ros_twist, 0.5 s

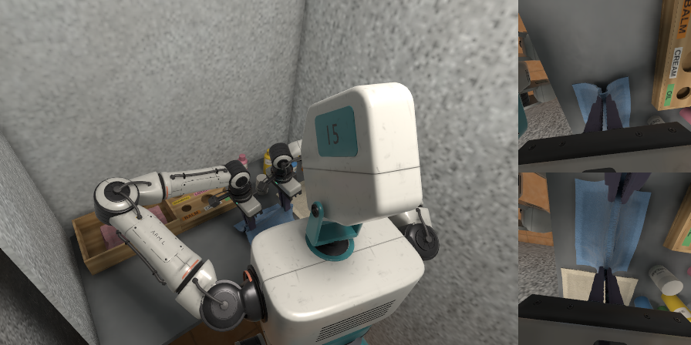R 408 -77 874, 6 -20 -98, 96 26 0, 4. L 369 69 874, 6 -20 -98, 96 27 0, 8. Base. Camera -226 286 1666, 70 -28 -66, -34 -94 4

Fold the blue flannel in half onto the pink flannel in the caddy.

right_twist: {linear: {x: 0.018, y: 0.010, z: 0.120}, angular: {x: 0.07, y: -0.04, z: -0.09}}
right_gripper: {position: 0.000}
left_twist: {linear: {x: 0.031, y: 0.011, z: 0.121}, angular: {x: 0.07, y: -0.04, z: -0.08}}
left_gripper: {position: 0.005}
cmd_vel: {linear: {x: 0.000, y: 0.000}, angular: {z: 0.000}}
